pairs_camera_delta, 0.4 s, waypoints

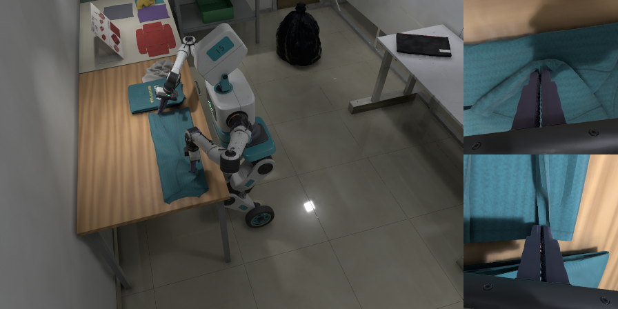R -444 -264 2320, -41 68 61, -88 -11 -46, 3. L -208 77 2000, -8 68 73, 25 72 -64, 4. Base. Camera 1580, -5 -66 -75

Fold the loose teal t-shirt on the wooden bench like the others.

R: position x=+1 y=+0 z=+1 rotation rx=+0.0 ry=-0.2 rz=+0.2 grip=-3 | L: position x=+0 y=+0 z=+0 grip=+2 | base forward=+0 left=+0 turn_left=+0.0
